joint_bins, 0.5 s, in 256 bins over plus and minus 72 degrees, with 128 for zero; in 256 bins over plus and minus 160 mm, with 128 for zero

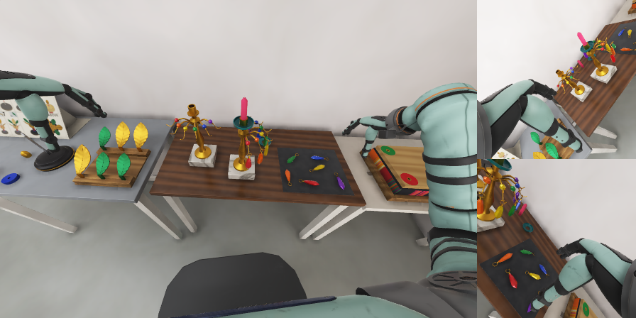R joints 17 52 21 123 101 -129 65, 410 -399 334, 0 0 -100, 100 0 0, 81, tips 13 -10 103, 18 89 104, 3 90 105. L joints 52 72 3 130 139 -133 89, 359 262 483, 0 0 -100, -94 34 0, 81, tips 13 10 103, 18 -89 104, 3 -90 105. Torso joints 312. Base. Head -6 47. Camera 100 -7 675, 63 -7 -77, -10 -99 1

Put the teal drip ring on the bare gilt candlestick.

127 129 128 129 129 128 129 255 128 128 128 128 128 128 128 128 128 127 129 129 129 129 128 128 255 128 128 128 128 128 128 128 128 128 128 148 113 149 128 128
